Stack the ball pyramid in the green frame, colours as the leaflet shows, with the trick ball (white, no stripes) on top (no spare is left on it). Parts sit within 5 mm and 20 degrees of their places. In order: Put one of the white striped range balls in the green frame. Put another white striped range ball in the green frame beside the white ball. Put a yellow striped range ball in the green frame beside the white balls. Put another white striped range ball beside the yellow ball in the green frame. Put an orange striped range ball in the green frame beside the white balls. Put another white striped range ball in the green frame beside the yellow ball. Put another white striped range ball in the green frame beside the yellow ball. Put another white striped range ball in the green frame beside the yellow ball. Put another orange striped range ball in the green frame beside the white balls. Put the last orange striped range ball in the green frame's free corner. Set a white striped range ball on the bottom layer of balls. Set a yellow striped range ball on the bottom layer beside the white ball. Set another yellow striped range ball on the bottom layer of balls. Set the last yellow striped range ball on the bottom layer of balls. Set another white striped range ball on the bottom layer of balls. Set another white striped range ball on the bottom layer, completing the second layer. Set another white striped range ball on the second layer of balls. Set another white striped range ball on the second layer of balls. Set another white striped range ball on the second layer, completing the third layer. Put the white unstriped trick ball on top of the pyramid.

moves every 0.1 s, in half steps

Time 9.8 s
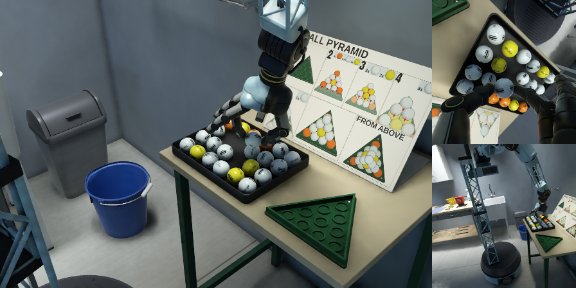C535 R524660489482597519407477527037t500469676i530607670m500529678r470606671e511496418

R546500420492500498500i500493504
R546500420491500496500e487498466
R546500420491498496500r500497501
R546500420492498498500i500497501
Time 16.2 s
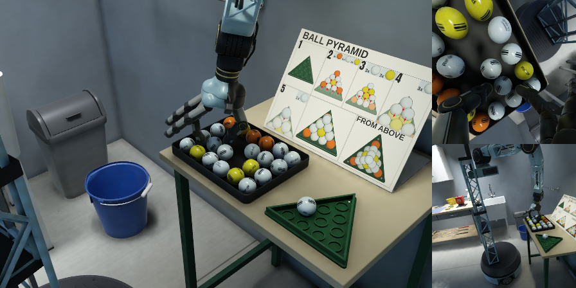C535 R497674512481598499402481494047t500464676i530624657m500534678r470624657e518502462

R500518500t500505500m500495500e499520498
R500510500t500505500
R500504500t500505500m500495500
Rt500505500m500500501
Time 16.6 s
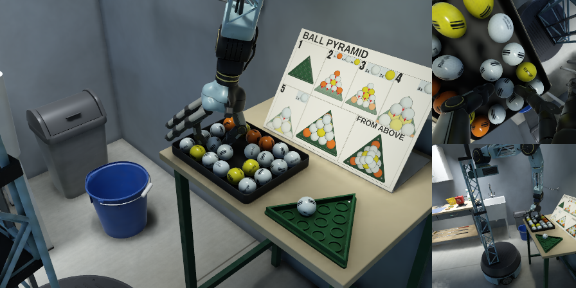C535 R497676512481598499402481494039t500468676i530624657m500530678r470624657e518505461

Rt500502499i500499501m500496499r500499501
Rt500504498i500495504m500491497r500495504
R500500500t500506498i500493506m500486496r500493506
R500496500i500492506r500492506
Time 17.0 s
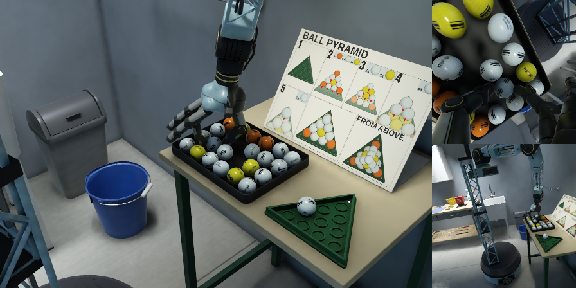C535 R497676512481598499402481494037t500469676i530619661m500529678r470619661e518505462

R500486500t500507498i500492506r500492506
R500468500i500492506r500492506
R503452498500502500500t500508498i500492505r500492505
R514444485500508500500i500492505r500492505
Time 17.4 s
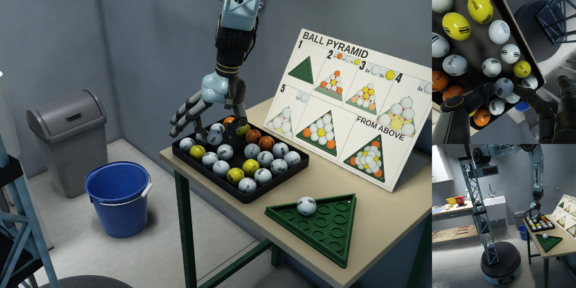C535 R498669511481598499402481496036t500469676i530609668m500529678r470609668e518499461

R530446469500516500500i500492505r500492505e499454450
R551462448500526500500i500492505r500492505e496468421
R566480430500534500500i500492504r500492505e493488405
R576492419499540498500i500492504r500493504e489494398
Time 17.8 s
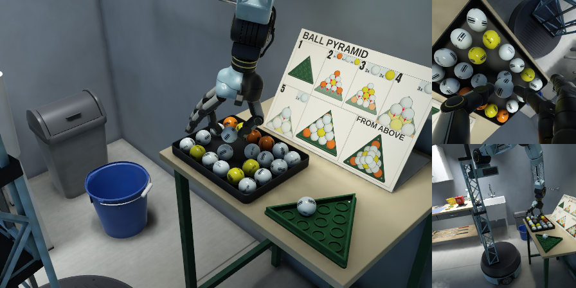C535 R510662499482598503403482516036t500469676i530600674m500529678r470600674e517491447

R578498415499542498500e487504406
R578502415499542498500e484504412
R579500417501542497500e481506416
R579500417499542498500e480510421
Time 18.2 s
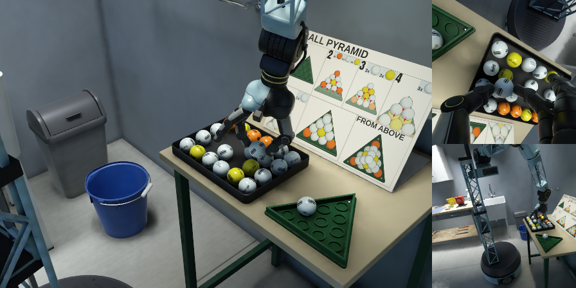C535 R527662482485599508413483546036t500469676i530596676m500529678r470597676e514492427

R581498416499542498500e478510427
R579502417498540497500e478512434
R577502418498540497500
R577500418498542497500
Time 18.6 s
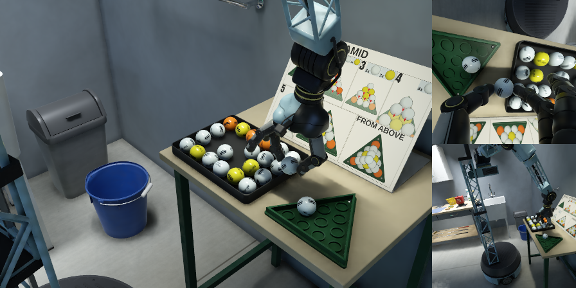C535 R542662466488599511428484567036t500469676i530596676m500529678r470597676e509495413

R577502418499542498500
R571506427499536498500
R557508439499530498500
R540504461498520497500
